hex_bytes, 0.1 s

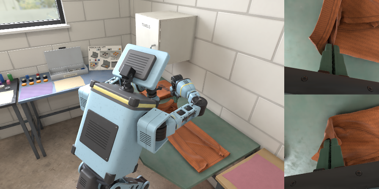R 264 830 1243, 5 99 11, 48 7 -88, 2. L 93 828 1155, 20 97 10, 48 0 -88, 2. Base. Camera 950, -1 52 85, 100 1 0

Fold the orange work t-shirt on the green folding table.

80A8387BF80C7FB801FCC80A83B7C78087EE802FEA800800800
